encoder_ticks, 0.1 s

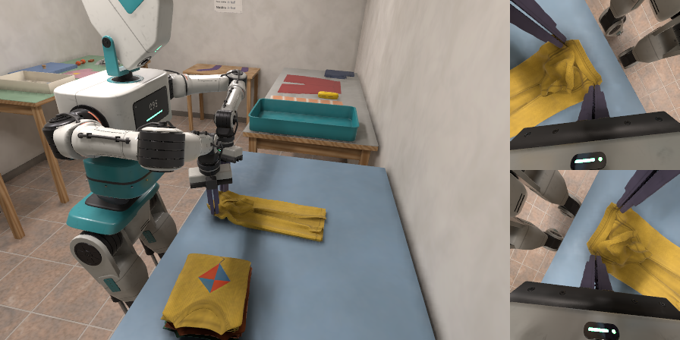R joints 101 20 -113 119 88 -60 -15, 336 -17 41, 2 13 -99, 92 39 7, 3. L joints 88 45 -102 130 80 -73 -27, 326 122 41, 1 -13 -99, -92 39 -6, 2. Torso joints 358. Base. Camera 639 -863 691, -17 86 -49, 98 21 3
3196,2276,757,3399,3045,1360,1873,3,3054,2564,883,3529,2959,1217,1740,2,358,0,0,2048

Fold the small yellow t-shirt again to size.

3226,2280,769,3389,3074,1350,1879,0,3079,2560,904,3515,2988,1202,1748,0,358,0,0,2048
